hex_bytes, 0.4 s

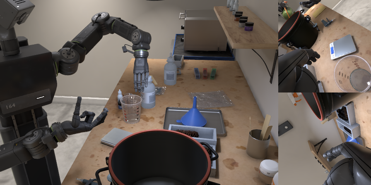R -160 411 744, 47 -78 40, 81 57 15, 79, tips 12 -7 104, 20 86 106, 6 85 105, -9 34 55, -18 32 50. L -17 497 1085, 3 100 8, 8 -9 99, 81, tips 13 26 94, 18 -105 94, 3 -106 95, -10 -105 92, -25 -102 74. Camera 1575, -1 44 90, 100 3 0

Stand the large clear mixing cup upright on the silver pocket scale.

8038037FF80080080003A8008008008008008008008008008008008008008008008CD8028107DF8038CC00A800800800800800800800800800800800800800800800
